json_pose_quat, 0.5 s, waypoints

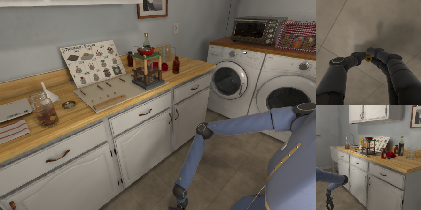R 574 196 59, 7 -1 -100, 36 -93 4, 5, tips 0 -16 176, 15 5 176, -15 17 178. Base. Camera 342 776 1426, 48 -71 -52, -84 -54 -2
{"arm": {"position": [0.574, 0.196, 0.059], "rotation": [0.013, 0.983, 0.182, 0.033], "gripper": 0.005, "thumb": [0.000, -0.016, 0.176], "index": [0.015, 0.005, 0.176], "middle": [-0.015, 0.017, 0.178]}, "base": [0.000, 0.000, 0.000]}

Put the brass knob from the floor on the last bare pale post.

{"arm": {"position": [0.580, 0.138, 0.250], "rotation": [0.015, 0.981, 0.190, 0.028], "gripper": 0.000, "thumb": [0.000, -0.011, 0.174], "middle": [-0.015, 0.008, 0.176]}}
